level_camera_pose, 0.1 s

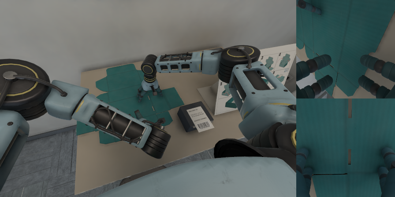R 8 552 417, 0 100 0, -95 0 -30, 112, tips 19 -68 131, 19 65 131, -19 65 131, -19 -68 130. L -53 500 208, -33 78 53, 40 62 -67, 38, tips 19 27 112, 19 -27 112, -19 -27 112, -19 27 112. Base. Head -20 54. Camera 567, 0 81 58, 100 0 0
R502638354500600500405500470112t500500500i500500500m500500500r500500500 L487625302467578553540562433038t500500500i500500500m500500500r500500500 B500500500 E500500

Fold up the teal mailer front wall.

R492640355500600500406500466112t500504501r500503501 L493628305468579553541562433039t500501500
